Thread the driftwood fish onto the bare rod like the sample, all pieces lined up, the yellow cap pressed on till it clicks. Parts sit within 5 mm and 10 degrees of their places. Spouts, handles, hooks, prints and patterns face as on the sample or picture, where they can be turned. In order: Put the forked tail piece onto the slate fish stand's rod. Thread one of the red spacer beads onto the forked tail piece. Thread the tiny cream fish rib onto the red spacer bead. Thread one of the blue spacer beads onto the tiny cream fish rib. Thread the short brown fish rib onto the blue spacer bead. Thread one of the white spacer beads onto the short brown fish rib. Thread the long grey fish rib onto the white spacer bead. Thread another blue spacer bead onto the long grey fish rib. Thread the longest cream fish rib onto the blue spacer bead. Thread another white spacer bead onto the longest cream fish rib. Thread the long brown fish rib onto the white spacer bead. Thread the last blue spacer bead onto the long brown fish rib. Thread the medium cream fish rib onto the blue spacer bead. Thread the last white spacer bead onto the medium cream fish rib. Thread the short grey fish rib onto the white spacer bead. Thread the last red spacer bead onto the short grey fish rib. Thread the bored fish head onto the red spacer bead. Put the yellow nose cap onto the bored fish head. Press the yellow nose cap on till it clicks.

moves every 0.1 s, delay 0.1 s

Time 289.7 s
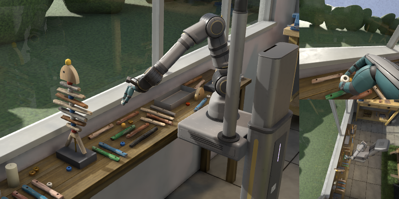C525 R476688657447584495491500600009t513522604i513551605m506537553e568606654

R529477558500514499500
R529477558500514500500
R529478558500514500500
R529478557500515500500
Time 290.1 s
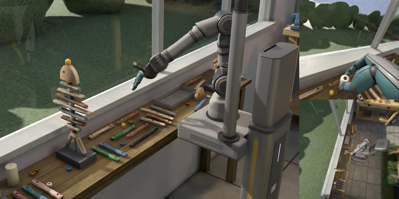C525 R486681675447585503506501600009t513522604i513551605m506537553e578604655

R529479558501515499500
R529478558501515499500
R529479558501514500500
R530479557500514500500
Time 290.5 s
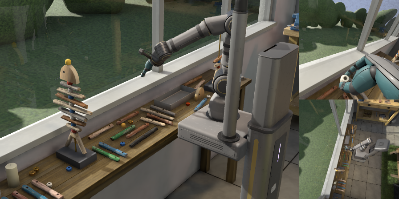C525 R496673696449585512524500597009t513522604i513551605m506537553e587604654

R530479557500514500500
R531478556500514500500
R532478555500514500500
R534478554501515500500
